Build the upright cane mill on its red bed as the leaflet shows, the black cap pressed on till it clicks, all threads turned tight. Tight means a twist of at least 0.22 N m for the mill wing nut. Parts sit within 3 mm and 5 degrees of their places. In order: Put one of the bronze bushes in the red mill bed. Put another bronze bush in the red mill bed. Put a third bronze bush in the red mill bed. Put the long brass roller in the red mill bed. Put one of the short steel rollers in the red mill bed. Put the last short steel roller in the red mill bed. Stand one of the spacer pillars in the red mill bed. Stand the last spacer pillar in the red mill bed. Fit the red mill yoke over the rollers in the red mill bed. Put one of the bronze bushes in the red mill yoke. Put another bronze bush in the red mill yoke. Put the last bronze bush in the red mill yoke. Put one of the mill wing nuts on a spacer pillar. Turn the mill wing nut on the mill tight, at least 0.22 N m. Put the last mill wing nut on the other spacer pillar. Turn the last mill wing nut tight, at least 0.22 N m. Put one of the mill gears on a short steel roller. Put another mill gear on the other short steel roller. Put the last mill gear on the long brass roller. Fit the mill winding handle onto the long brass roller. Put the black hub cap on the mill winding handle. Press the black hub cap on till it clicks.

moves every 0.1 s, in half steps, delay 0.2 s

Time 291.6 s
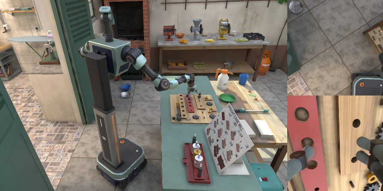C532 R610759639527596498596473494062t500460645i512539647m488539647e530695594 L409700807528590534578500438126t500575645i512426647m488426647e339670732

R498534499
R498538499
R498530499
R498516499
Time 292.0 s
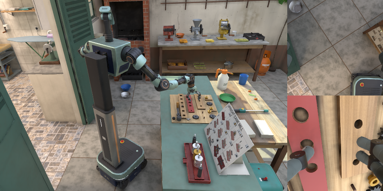C532 R610764639527596499596473494062t500460645i512539647m488539647e529696595 L409700806528590534578500438126t500575645i512426647m488426647e339670732

R499504497
R504498498
R507496497
R511498497
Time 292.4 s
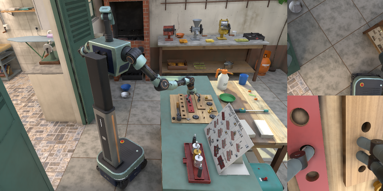C532 R610767639527596499596473494062t500460645i512539647m488539647e529697596 L409700806528590534578500438126t500575645i512426647m488426647e339670732

R515498498
R513498499
R508496498
R501486498t500504500
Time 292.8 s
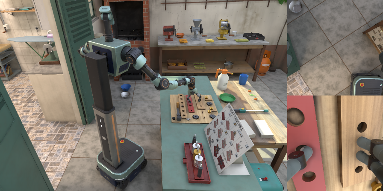C532 R613767639527596499596473494066t500456645i512539647m488539647e531695598 L409700806528590534578500438126t500575645i512426647m488426647e339670732

R497474498500500500500
R485478498502500508500t500503500
R475488498503500518500t500501500
R464498501502500527500t500499500
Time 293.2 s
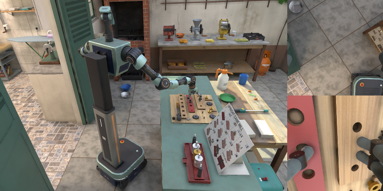C532 R613764639527596499596473494063t500459645i512539647m488539647e531695597 L409700806528590534578500438126t500575645i512426647m488426647e339670732

R461502502501500532500t500499500
R463502503501500529500
R471500501502500523500
R482500498501500513500
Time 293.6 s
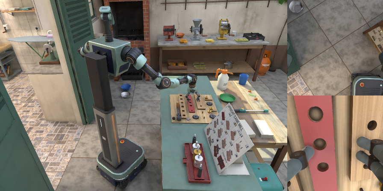C532 R605764640508600500599492493063t500459645i512539647m488539647e534693599 L409700806528590534578500438126t500575645i512426647m488426647e339670732

hold
hold
R498498499
hold
